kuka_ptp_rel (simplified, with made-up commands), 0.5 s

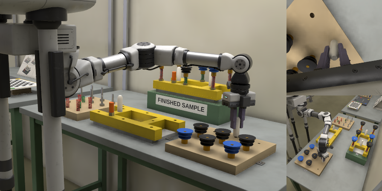R joints 0 101 96 72 78 88 43, 746 -363 43, 0 0 -100, 92 -40 0, 21. Torso joints 617. Base. Camera -397 -976 407, 71 67 -21, 69 -72 2

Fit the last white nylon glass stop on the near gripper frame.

PTP_REL {A1 -7.36, A2 4.18, A3 -3.67, A4 8.95, A5 -3.02, A6 2.40, A7 -2.10}
GRIP(0.0)
